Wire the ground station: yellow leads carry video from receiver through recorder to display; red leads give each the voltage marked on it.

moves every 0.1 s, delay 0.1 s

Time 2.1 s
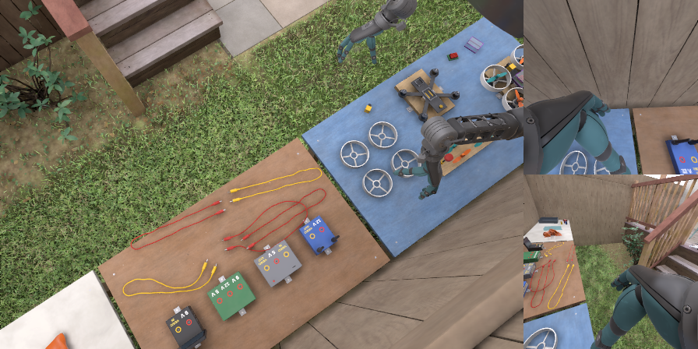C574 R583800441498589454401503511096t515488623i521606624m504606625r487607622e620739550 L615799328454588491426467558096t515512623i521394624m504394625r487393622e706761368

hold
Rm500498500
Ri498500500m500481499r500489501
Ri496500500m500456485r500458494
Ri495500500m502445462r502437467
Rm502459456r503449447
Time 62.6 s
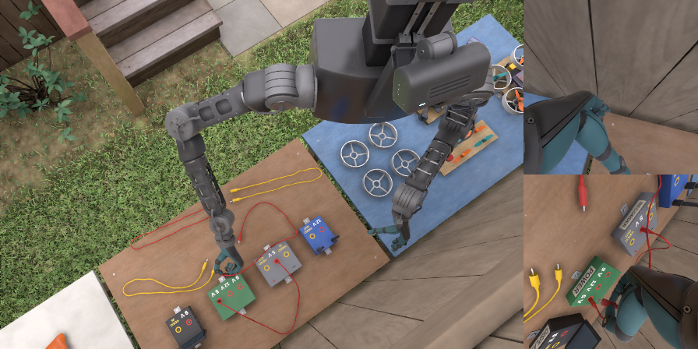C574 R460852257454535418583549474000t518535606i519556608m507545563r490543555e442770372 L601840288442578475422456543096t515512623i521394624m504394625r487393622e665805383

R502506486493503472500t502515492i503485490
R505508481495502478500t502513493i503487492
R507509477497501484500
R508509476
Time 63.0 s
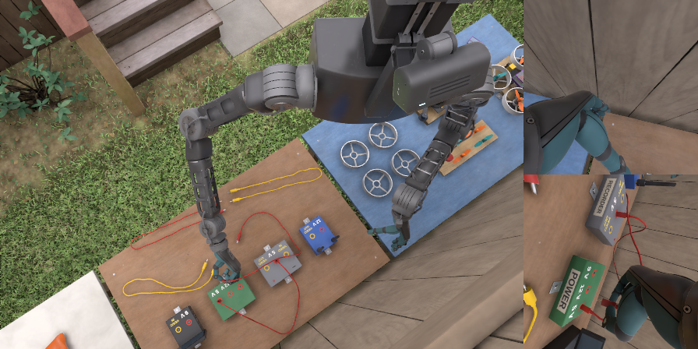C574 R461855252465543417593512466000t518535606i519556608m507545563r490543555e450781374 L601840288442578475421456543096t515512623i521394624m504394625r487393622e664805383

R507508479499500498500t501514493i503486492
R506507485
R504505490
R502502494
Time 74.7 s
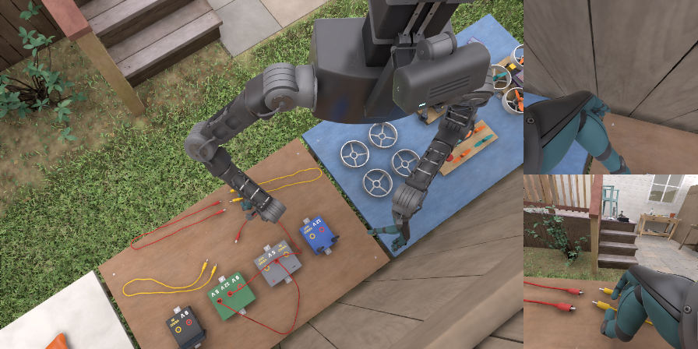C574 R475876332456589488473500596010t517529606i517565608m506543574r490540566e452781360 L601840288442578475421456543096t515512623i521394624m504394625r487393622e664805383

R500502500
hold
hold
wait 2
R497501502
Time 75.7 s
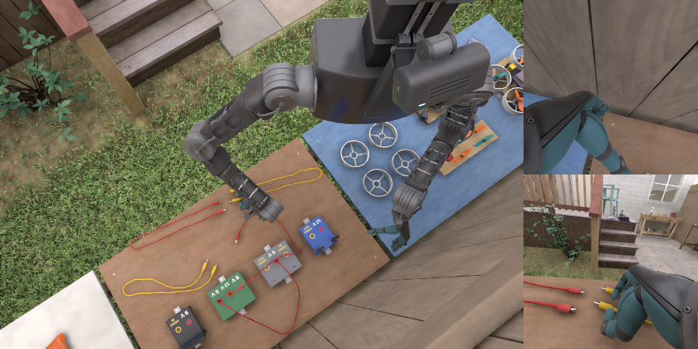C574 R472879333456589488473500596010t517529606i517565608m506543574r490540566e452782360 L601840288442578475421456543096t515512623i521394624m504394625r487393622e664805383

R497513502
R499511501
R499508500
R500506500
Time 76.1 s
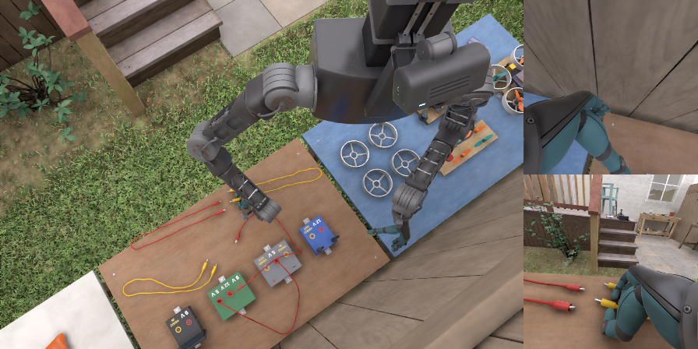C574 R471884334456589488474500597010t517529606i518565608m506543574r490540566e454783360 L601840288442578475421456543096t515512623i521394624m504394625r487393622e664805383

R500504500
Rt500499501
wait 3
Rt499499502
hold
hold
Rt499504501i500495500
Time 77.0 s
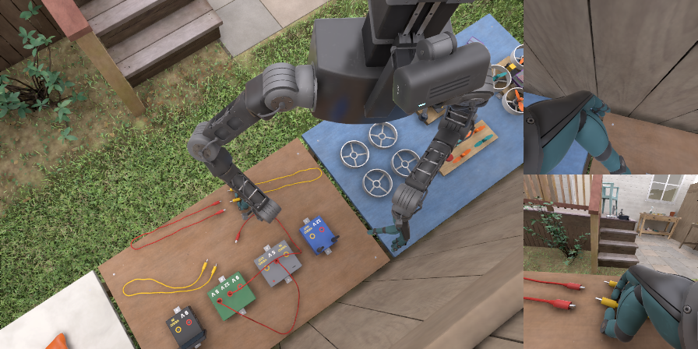C574 R471885334456589488474500596009t518530606i518565607m506543574r490540566e454784360 L601840288442578475421456543096t515512623i521394624m504394625r487393622e664805383

Rt500504501
hold
Ri500496501
Rt499502501i500496501
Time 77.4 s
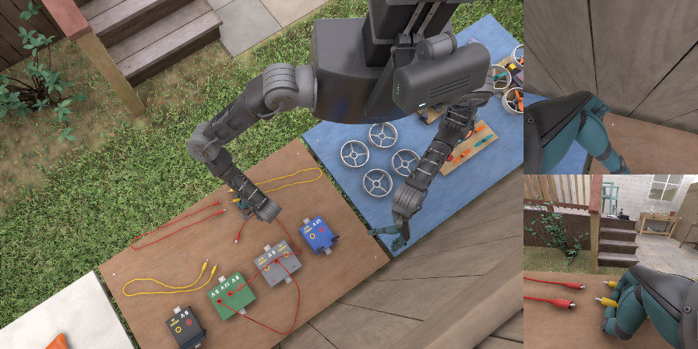C574 R471885334456589488474500596004t519533606i518560607m507543574r490540566e454784360 L601840288442578475421456543096t515512623i521394624m504394625r487393622e664805383

Rt499498501i501496501
Rt499499500i500499500
Rt499501499i500498499m500500498r500500498
Rt499503499m500500497r500500497
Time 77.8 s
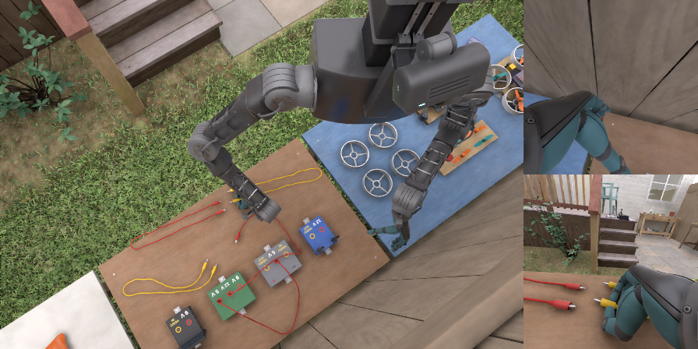C574 R471885334456589488474500597003t519533606i519557607m507543574r490540566e454784360 L601840288442578475421456543096t515512623i521394624m504394625r487393622e664805383

Rt499504499i500497499m500500497r500500497
R501503500m500500497r500500497
Rm500500497r500500497
hold
Rm500500497r500500497
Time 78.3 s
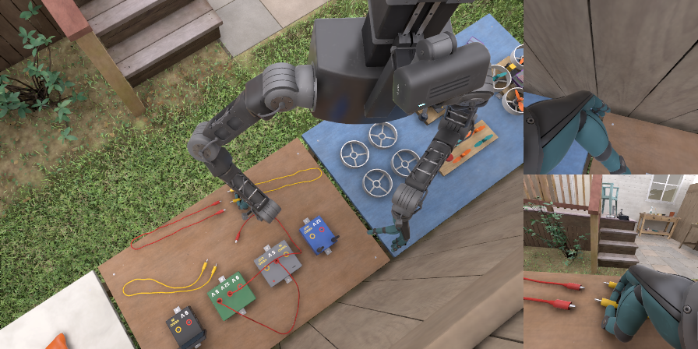C574 R471885334456589488474500597001t519534605i519557607m507543569r490540561e454784360 L600840288442578475422456543096t515512623i521394624m504394625r487393622e664805383

hold
R501501500t500509496i502491496m500501498r500501499
R501498500t502519489i504482489r500502500
R501492500t504527482i506476482m500501498r500501499
R501486500t503523485i505479485m500500497r500501498
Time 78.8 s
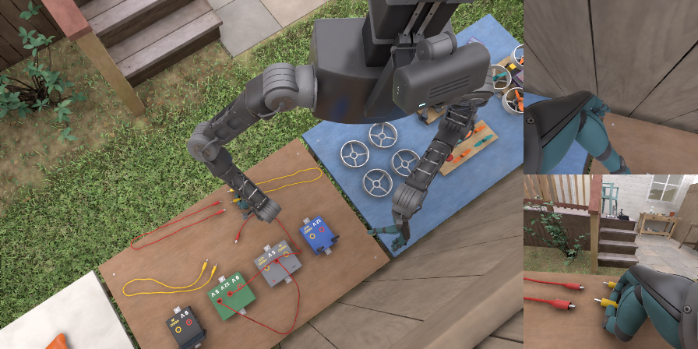C574 R471884334456589488474500597000t518535605i519556607m507544566r490541559e454784360 L601840288442578475421456543096t515512623i521394624m504394625r487393622e664805383

R502481499498501499500t502520488i504481487m500500497r500501497
R504478499495502497500t501515492i503485491m500500497
R508476499491504495500t501512494i503487493m500501498r499501498
R511475498487507493500t501512493r499501499
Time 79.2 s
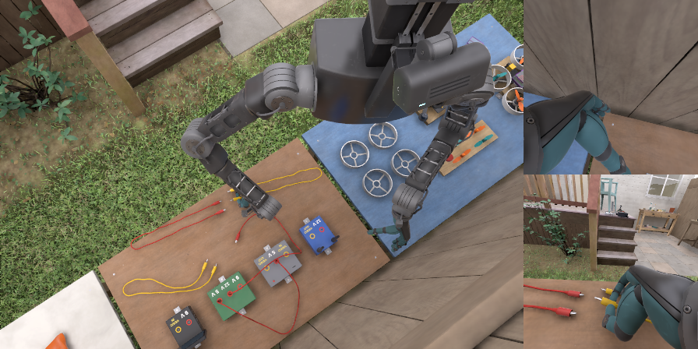C574 R473876334459590484476506597000t518536606i519557608m507545563r490543556e450779362 L601839288442578475422456543096t515512623i521394624m504394625r487393622e665805383

R515476496483510490500
R519477495481511488500
R522479495481512487500t501514492i503486491m500500501
R524482495481513485500t501513493i503487492
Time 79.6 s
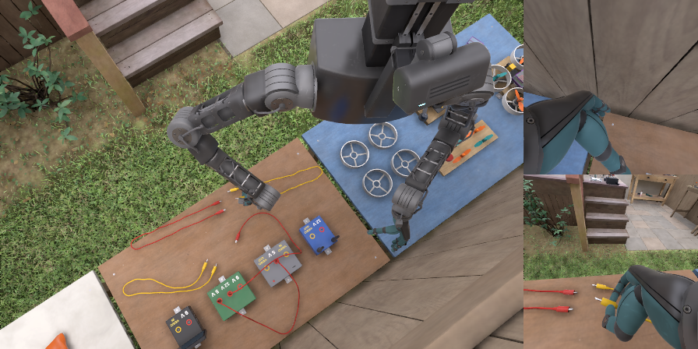C574 R480866331468589467493533594000t518536606i518556608m507545562r489543555e442769366 L601840288442578475422456543096t515512623i521394624m504394625r487393622e665805383

R525484494482514484500t502516491i504485490
R526486493482514484500t502519488i504482488
R527489493483514483500t502518489
R527490493484514482500
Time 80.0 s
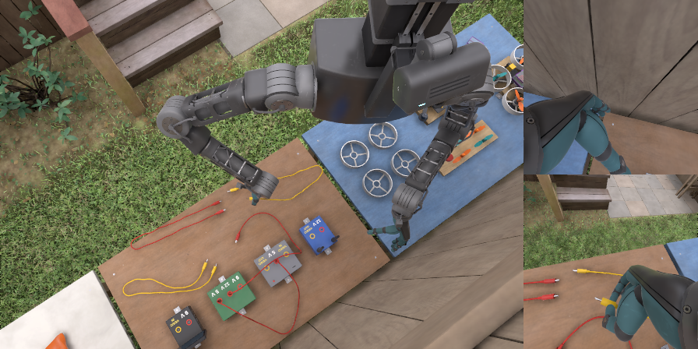C574 R491859327479583448521555581000t518536606i519557608m507545563r489543555e437759370 L601840288442578475422456543096t515512623i521394624m504394625r487393622e665805383

R527491493485514481500t503521486i505480485
R528493491486514480500t503524484i505478483
R528494491487514479500t503526481i506476481
R529495491487513479500t503527480i506475479
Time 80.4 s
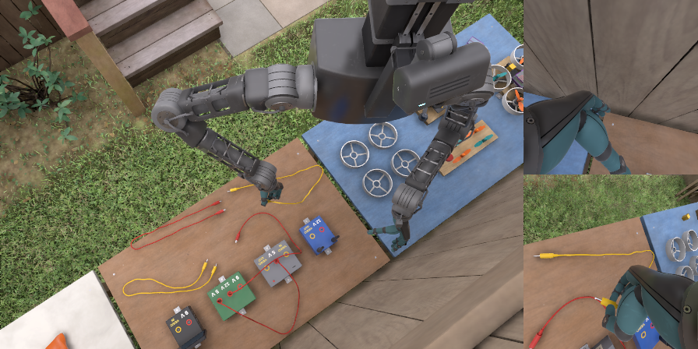C574 R503855323489575435552560560000t519536606i519557608m507545563r489543555e434753373 L601840288442578475422456543096t515512623i521394624m504394625r487393622e665805383

R529496490488513479500
R530497489489512478500t504526480
R530498488490511476500e507519522
R530499487490511476500e512527530
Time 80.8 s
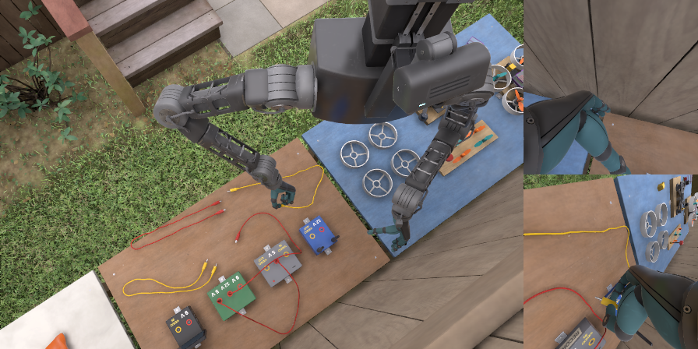C574 R516852318498565424579548539000t518537606i519557608m507545563r489543555e435755376 L601840288442578475421456543096t515512623i521394624m504394625r487393622e664805383

R529501486491511476500e518533536
R530502483492509476500e525538537
R529505480493508477500
R529507476493507477500t503524482i506476480
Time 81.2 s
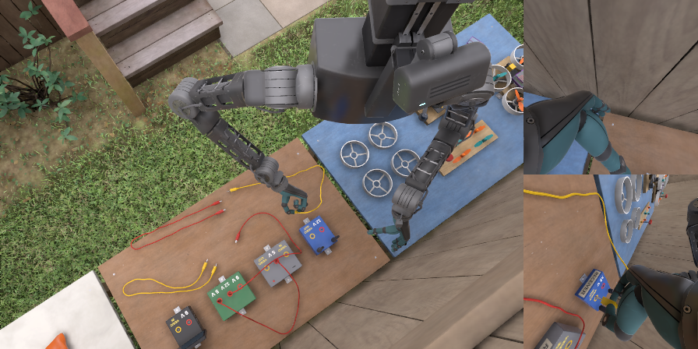C574 R529853312508554416595520522000t519537606i519557608m507545563r489543555e442768390 L601840288442578475421456543096t515512623i521394624m504394625r487393622e664805383

R528508474494505481500t502522485i505478483
R525509473496503488500t502518488i504481487m500500498r500501499
R521509475498501494500t501514491i503484490
R515508479t501512493i503487492m500500499
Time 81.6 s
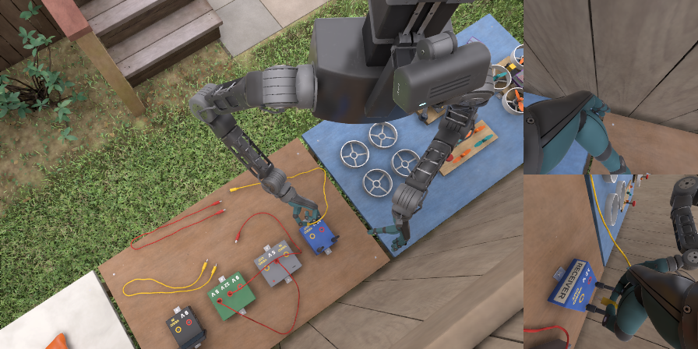C574 R541856301513545412599499514000t519537606i519557608m507545562r489544555e455784394 L601840288442578475421456543096t515512623i521394624m504394625r487393622e664805383

R510507484
R506505489m500500501r500499501
R504504493
R502502496
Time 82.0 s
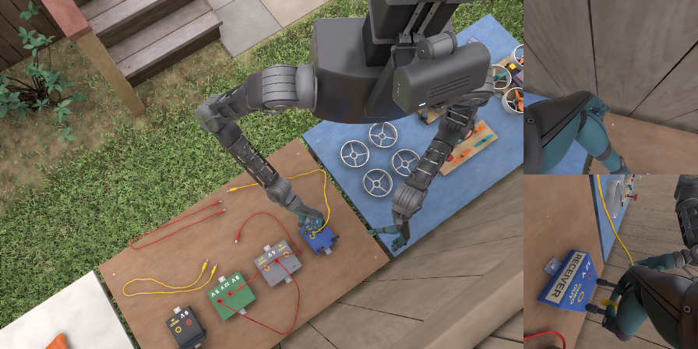C574 R545859294514545412599498515000t518536606i518556608m507545562r489543555e459789387 L601840288442578475421456543096t515512623i521394624m504394625r487393622e664805383

R501501498
hold
R501500499
hold
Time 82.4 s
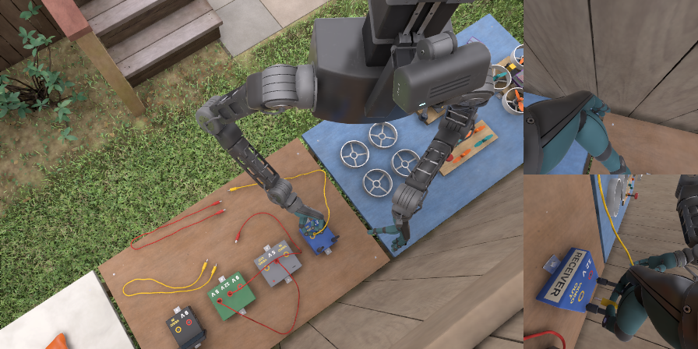C574 R545859293514545412599498515000t518536606i519556608m507545562r489543556e460790386 L601840288442578475421456543096t515512623i521394624m504394625r487393622e664805383

R500500500
hold
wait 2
R500503500499500500500
R499506500497500500500
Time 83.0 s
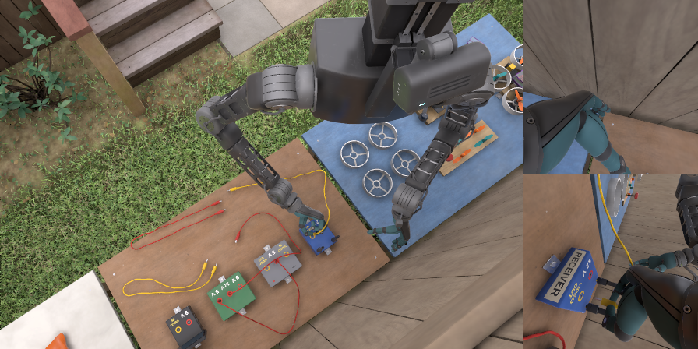C574 R545859293514545412599498515000t518536606i519556608m507545562r489543556e460790386 L601840288442578475421456543096t515512623i521394624m504394625r487393622e665805383

R499508500496500500500
R500508500495500500500
R499508500495500500500
R499508501496500500500
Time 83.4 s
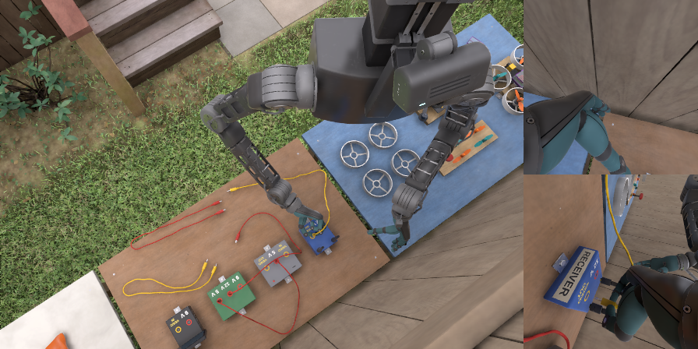C574 R545862293514539409599499515000t518536606i519556608m507545562r489543556e463792388 L601840288442578475421456543096t515512623i521394624m504394625r487393622e665805383

R499506500497500500500
R500504500498500499500
hold
hold
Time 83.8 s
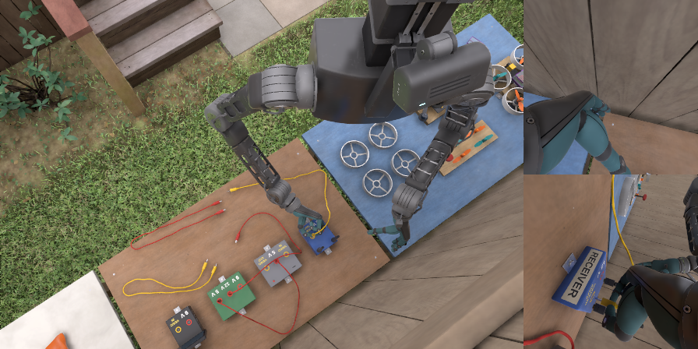C574 R545864293514535408599499515000t518536606i519556608m507545562r489543556e466794390 L601840288442578475421456543096t515512623i521394624m504394625r487393622e664805383

hold
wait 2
R500501500499500500500
hold
R500501500
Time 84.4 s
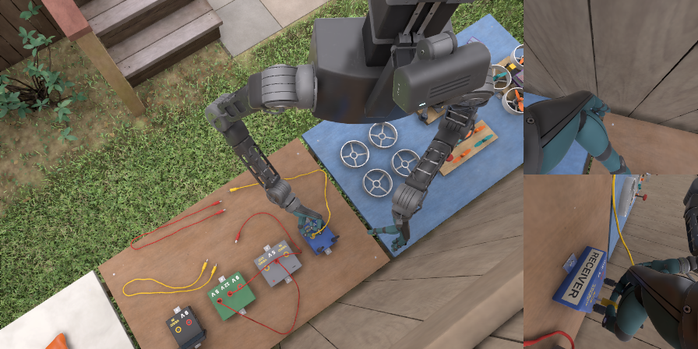C574 R545864293514534407599499515000t518536606i519556608m507545562r489543556e467794390 L601840288442578475421456543096t515512623i521394624m504394625r487393622e664805383

R500502500
R500503500
R500504500
R500504500
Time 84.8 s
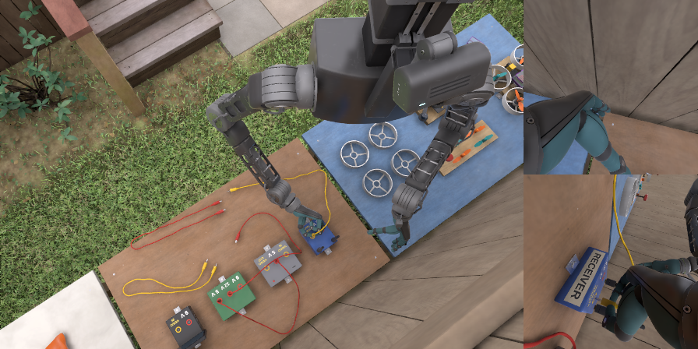C574 R545865293514534407599499515000t518536606i519556608m507545562r489543556e467795391 L601840288442578475421456543096t515512623i521394624m504394625r487393622e664805383

hold
R500501500
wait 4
R500502500
R500503500
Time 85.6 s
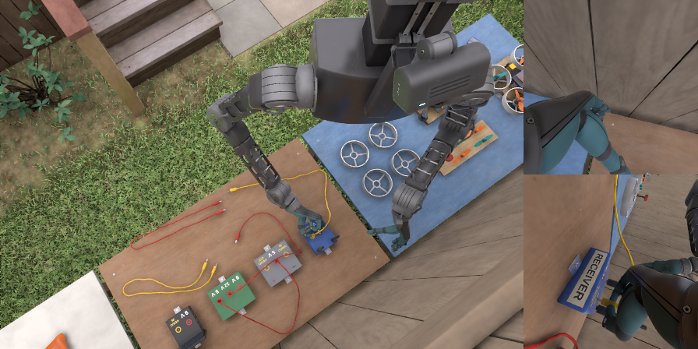C574 R545866293514534407599499515000t518536606i519556608m507545562r489543556e468795390 L601840288442578475421456543096t515512623i521394624m504394625r487393622e664805383

R499504501t502517491i504484490
R498505502t502519488i504481487m500500501
R498507502t503522486i505479485
R498508502t503524484i505477483
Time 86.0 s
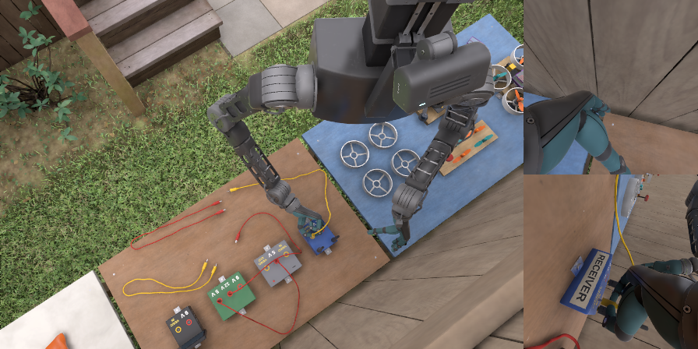C574 R545867294515534407599499515000t518536606i519557608m507545562r489543556e468795390 L601840288442578475421456543096t515512623i521394624m504394625r487393622e664805383

R498508503t504526481i506475480
R497509504t505527480i507474478
R497509504
R497508504
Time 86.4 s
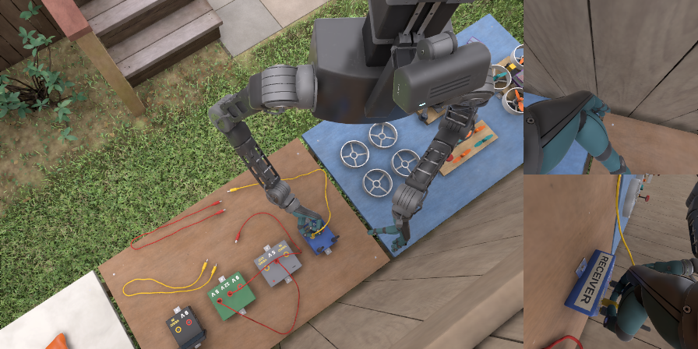C574 R545869294515534407599498515000t517537606i518557608m507545563r489543556e469796390 L601840288442578475421456543096t515512623i521394624m504394625r487393622e664804383

R497508504
hold
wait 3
R498505503
R499503502
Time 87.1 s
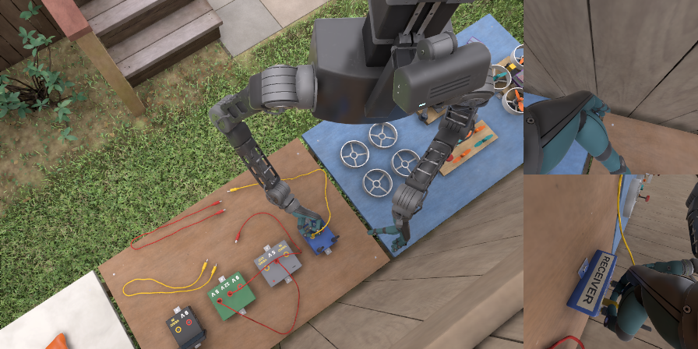C574 R545869294515534407599498515000t517537606i518557608m507545563r489543556e470796390 L601840288442578475421456543096t515512623i521394624m504394625r487393622e664805383

R499501501502500502500
R499500500503500501500
R499499500503500501500
R500499500503500501500
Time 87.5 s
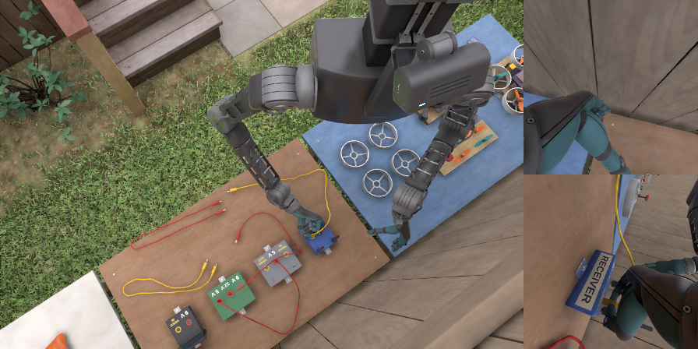C574 R545869293514537408599499515000t517537606i518557608m507545563r489543556e468796389 L601840288442578475421456543096t515512623i521394624m504394625r487393622e665805383

hold
R499500500501500500500
hold
Rt504525481i506474479
Rt504521485i506477483m500500498r500501499
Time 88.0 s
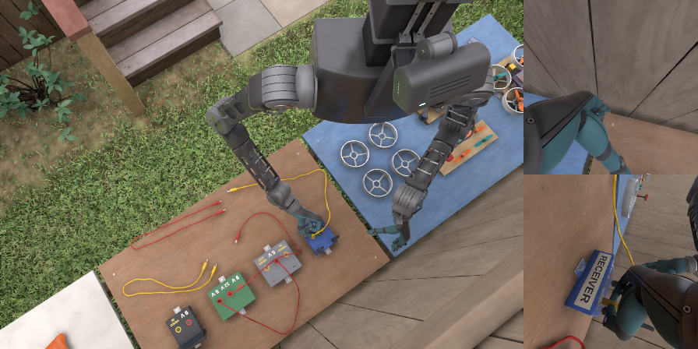C574 R545869293514539409599499515000t518537606i518557608m507545563r489543556e467795388 L601839288442578475421456543096t515512623i521394624m504394625r487393622e664805383

Rt503517489i504481487r500501498
Rt502513492i503484490
Rt502512493i503486491r501500500
Rt501510495i502489494r500500501
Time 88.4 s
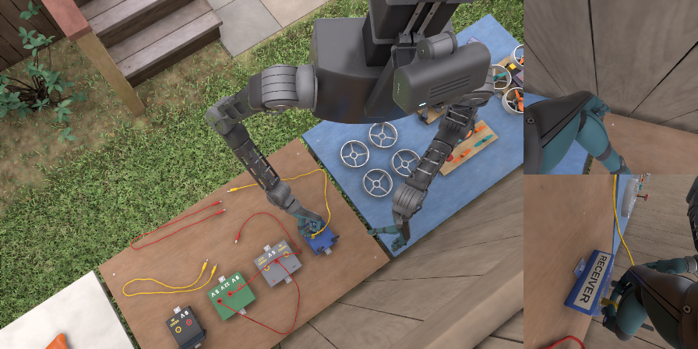C574 R545869293514539409599499515000t519537606i519557608m507545561r489544554e467795388 L601839288442578475421456543096t515512623i521394624m504394625r487393622e664805383

Rt500504498i500496498r500500501
Rt500499500i500501500r499500500
Rt500497500i499503500
R500500500t500495501i499504499
Rt500492501i499506499m500499505r501498504
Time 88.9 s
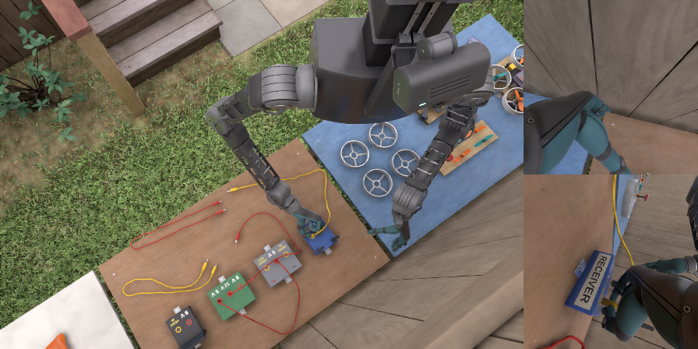C574 R544869293514539409599499515004t518534606i518560609m507545561r489544555e467795388 L601840288442578475421456543096t515512623i521394624m504394625r487393622e664805383

Rt499495500i499506499m500498507r501499506
Rt499498499i499503500m500499506r501498508
Rm500500506r500498507
Ri500499500m500500506
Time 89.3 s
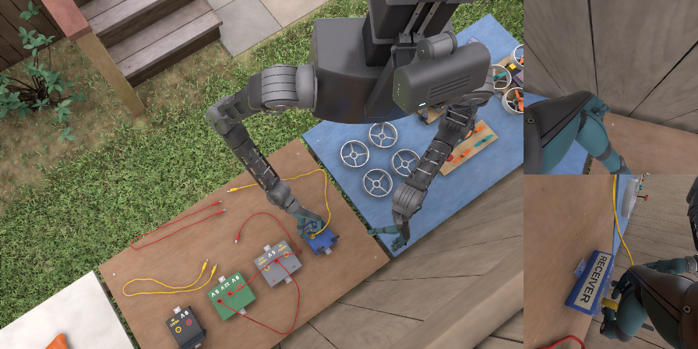C574 R544869293514539409599499515011t518529606i517566608m507544568r490542562e467795388 L601840288442578475421456543096t515512623i521394624m504394625r487393622e664805383

Rm500500505r500499503
R499499502m500500503
R498499506
R496498511
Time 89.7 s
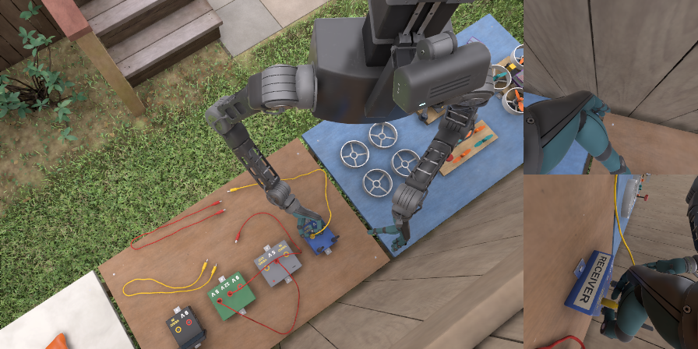C574 R544869294514539409599499515010t517529606i517565608m507544573r490540566e467795388 L601840288442578475421456543096t515512623i521394624m504394625r487393622e664805383

R494496516
R490491522
R485486527502501500500
R481482526508505498500
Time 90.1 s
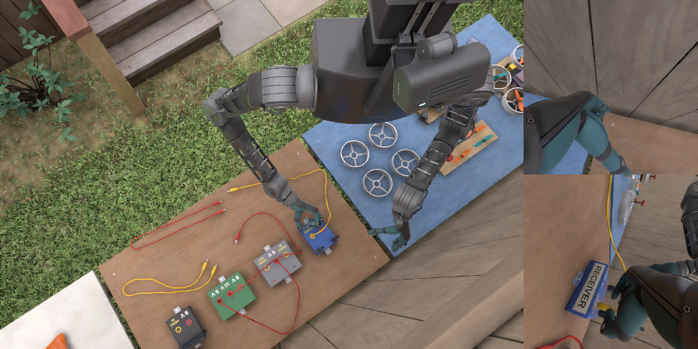C574 R541866302514540409599499515010t517529606i517565608m507544574r490540566e464792394 L601840288442578475422456543096t515512623i521394624m504394625r487393622e665805383

R479480520515510495500
R480482513519515493500
R482484508521517492500
R483486505521518492500
